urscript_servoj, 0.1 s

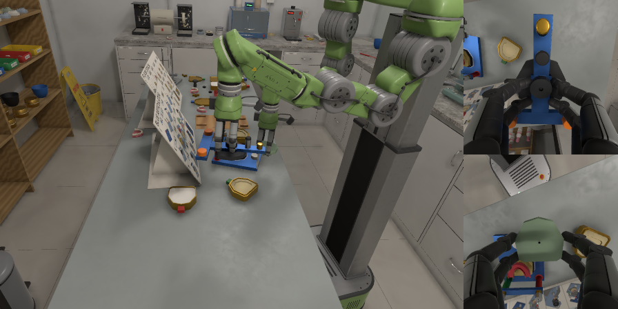R joints -27 -24 61 81 107 163 73, 392 -35 120, 0 1 -100, 48 88 1, 70, tips 19 -45 147, 18 41 146, -18 40 146, -18 -43 146. L joints -2 26 69 23 108 162 -1, 609 184 282, 0 0 -100, 35 94 0, 25, tips 18 21 146, 18 -21 145, -18 -21 145, -18 20 145. Torso joints 789. Base. Camera 811 875 710, -26 -80 -54, -96 27 5
servoj([-0.4787, -0.4193, 1.0638, 1.4221, 1.8592, 2.8516, 1.2686]) # right
rq_move(114) # right
set_thumb([0.019, -0.045, 0.147]) # right
set_index([0.018, 0.041, 0.146]) # right
set_middle([-0.018, 0.040, 0.146]) # right
set_ring([-0.018, -0.043, 0.146]) # right
servoj([-0.0265, 0.4589, 1.1973, 0.4007, 1.8767, 2.8281, -0.0201]) # left
rq_move(204) # left
set_thumb([0.018, 0.021, 0.146]) # left
set_index([0.018, -0.021, 0.145]) # left
set_middle([-0.018, -0.021, 0.145]) # left
set_ring([-0.018, 0.020, 0.145]) # left
set_torso([0.789])
set_base([0.000, 0.000, 0.0000])

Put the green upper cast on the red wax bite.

servoj([-0.3416, -0.4435, 1.2294, 1.2816, 1.8296, 2.8796, 1.1049]) # right
rq_move(143) # right
set_thumb([0.019, -0.035, 0.146]) # right
set_index([0.018, 0.022, 0.144]) # right
set_middle([-0.018, 0.021, 0.143]) # right
set_ring([-0.018, -0.020, 0.143]) # right
servoj([-0.0269, 0.4611, 1.1988, 0.3971, 1.8751, 2.8292, -0.0210]) # left
rq_move(233) # left
set_thumb([0.018, -0.003, 0.135]) # left
set_index([0.018, 0.015, 0.125]) # left
set_middle([-0.018, 0.013, 0.129]) # left
set_ring([-0.017, -0.014, 0.126]) # left
set_base([0.000, 0.000, -0.0001])
